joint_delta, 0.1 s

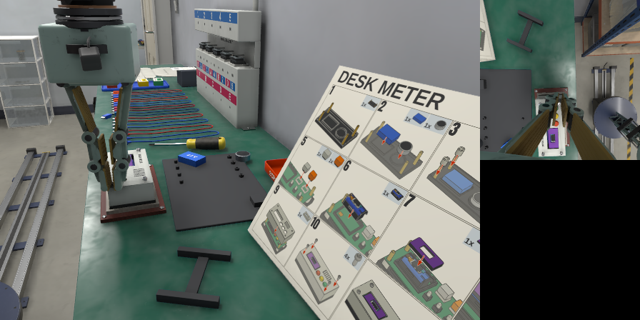R joints -14 40 108 0 32 63, 747 174 80, -1 0 -100, -76 -65 0, 8. Torso joints 146. Base. Camera 1214 -178 346, -48 79 -40, 85 52 1

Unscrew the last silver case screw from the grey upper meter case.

R497501498496500334499 B500500500
